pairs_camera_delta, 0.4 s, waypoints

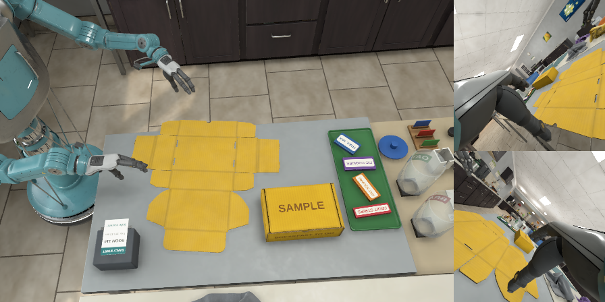R -308 68 1189, 63 42 65, 78 -32 -54, 96, tips 15 -12 123, 21 106 124, 4 106 125. L -164 -228 1367, 45 78 45, -53 -17 83, 96, tips 15 12 123, 21 -106 124, 4 -106 125. Base. Camera 1950, -5 -53 -84

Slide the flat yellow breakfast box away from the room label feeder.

R: position x=+1 y=-1 z=+1 rotation rx=-0.1 ry=+0.0 rz=+0.1 index index_x=+0 index_y=+0 index_z=+0 middle middle_x=+0 middle_y=+0 middle_z=+0 | L: position x=+1 y=+0 z=+1 rotation rx=-0.1 ry=+0.0 rz=+0.0 | base forward=+23 left=+73 turn_left=-6.5
